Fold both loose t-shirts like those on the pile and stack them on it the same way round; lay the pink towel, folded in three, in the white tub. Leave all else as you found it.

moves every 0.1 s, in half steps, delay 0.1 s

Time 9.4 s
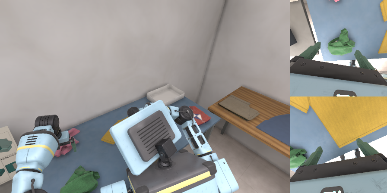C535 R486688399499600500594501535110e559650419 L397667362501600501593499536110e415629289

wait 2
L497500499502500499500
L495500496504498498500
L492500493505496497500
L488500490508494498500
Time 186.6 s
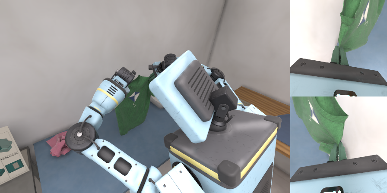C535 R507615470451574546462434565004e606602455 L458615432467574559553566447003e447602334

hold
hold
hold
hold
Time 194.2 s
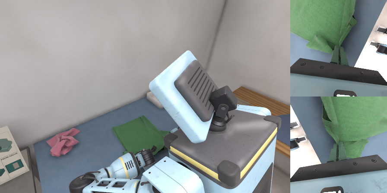C535 R547719421465591524448460576004e626655454 L496719382485591540561540431003e443655314

R505506493 L505506493
R507500492500500500511 L507500492500500500508
R507498492 L507498492
R507498492500500500504 L506498490499500498504
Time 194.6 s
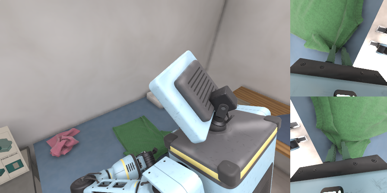C535 R548721419465591524448460576020e626656453 L497720380485590540560541431020e444657314

R508494489496500497500 L506494490496502497500
R510490488494500497504 L508490489494502497504
R507484492493500495500 L507486492493502495500
R503478494493498495500 L506482495493502495500
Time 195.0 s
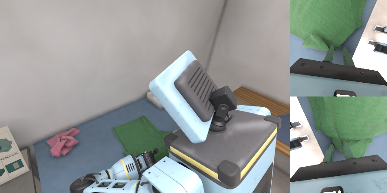C535 R549720417466592522448462576028e627656453 L499719378487592538561538430028e443656313

R500470500492498493500 L499472498492502493500
R498464505489498492504 L495464503490502494504
R495454512489498492500 L488456508490500494500
R491448518490498494500 L484450513489500492500e486456507
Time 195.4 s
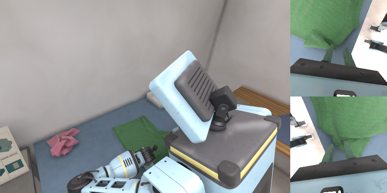C535 R550713417471594516445470578032e627651455 L499713378492594532561531427032e442652314

R490446523492498493500e496454513 L479446516489502492500e487452505
R490448523491500491500 L478448518492502493503e490458503
R485448528492504493500 L475450522493496495500
R484454533492508497503 L472454524495492494500
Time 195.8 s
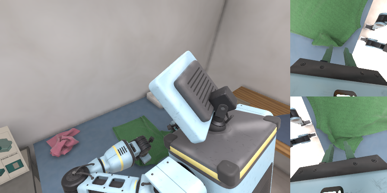C535 R548702421476597509443478579032e626642458 L495702381497597526562522425035e439643315

R481454541493510499500 L466454529497490495500
R479454547495510498500 L461454534495488496500
R473454552494512497500 L455454539495488496500
R470454559494512497500 L449456545495490496500
